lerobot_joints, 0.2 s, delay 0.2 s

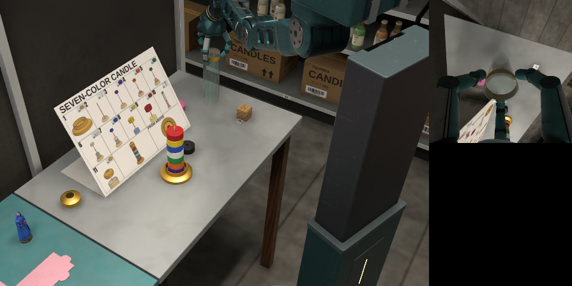R joints 20 56 38 17 -58 152, 682 -192 187, 0 0 -100, -100 -5 0, 62, tips 0 -39 152, 34 20 153, -34 20 153. Torso joints 812. Base. Camera -552 796 1114, 59 -48 -64, -62 -78 1
{"j1.pos": 20.1, "j2.pos": 55.9, "j3.pos": 38.2, "j4.pos": 17.4, "j5.pos": -57.6, "j6.pos": 152.3, "grip.pos": 42, "thumb_x.pos": 0.0, "thumb_y.pos": -38.7, "thumb_z.pos": 152.4, "index_x.pos": 34.1, "index_y.pos": 19.7, "index_z.pos": 152.6, "middle_x.pos": -34.5, "middle_y.pos": 19.9, "middle_z.pos": 152.6, "t1.pos": 812.2, "forward.pos": 0.0, "left.pos": 0.0, "turn_left.pos": 0.0}

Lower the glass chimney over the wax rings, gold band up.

{"j1.pos": 20.2, "j2.pos": 55.8, "j3.pos": 38.3, "j4.pos": 17.4, "j5.pos": -57.6, "j6.pos": 152.3, "grip.pos": 25, "thumb_x.pos": 0.0, "thumb_y.pos": -11.8, "thumb_z.pos": 142.7, "index_x.pos": 0.9, "index_y.pos": 0.7, "index_z.pos": 137.0, "middle_x.pos": -1.4, "middle_y.pos": 0.6, "middle_z.pos": 137.0, "t1.pos": 812.2, "forward.pos": 0.2, "left.pos": 0.0, "turn_left.pos": 0.0}
